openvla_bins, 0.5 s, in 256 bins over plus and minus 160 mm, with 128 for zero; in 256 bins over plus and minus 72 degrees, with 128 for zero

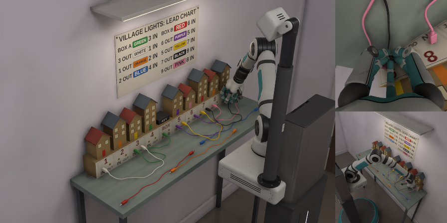R 329 -65 2760, -29 67 68, -68 -65 35, 16, tips 0 -17 146, 15 -5 146, 11 11 146, -11 11 146, -15 -5 147. Base. Camera 2229, 1 -86 -50

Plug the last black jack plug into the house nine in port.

141 135 120 128 128 128 79 128 110 128 141 124 128 138 144 129 118 145 129 116 124 128 128 128 128
